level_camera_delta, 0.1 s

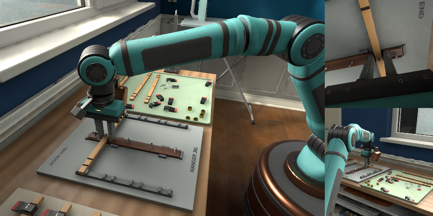R -151 429 495, 0 100 0, -97 0 24, 23. Base. Camera 467, 2 55 84, 100 -4 0

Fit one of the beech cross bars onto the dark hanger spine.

R500498500500500500506
